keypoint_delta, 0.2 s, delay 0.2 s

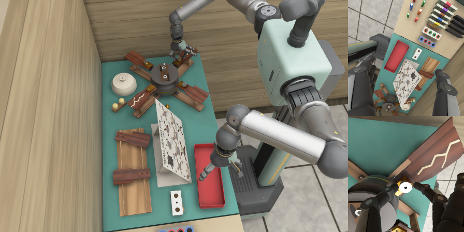R 27 1416 1392, 7 100 3, 96 -8 26, 32, tips 0 -26 145, 23 103 129, 0 24 147, -23 101 131. L 165 1066 478, 0 100 0, -89 0 -46, 126, tips 0 76 145, 23 -74 147, 0 -74 147, -23 -74 147. Base. Camera 1565, 0 83 56, 100 0 0

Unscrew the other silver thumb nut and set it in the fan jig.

R503499506510500529484502442t500500500i500500500m500500500r500502498 L501499500 B500500500
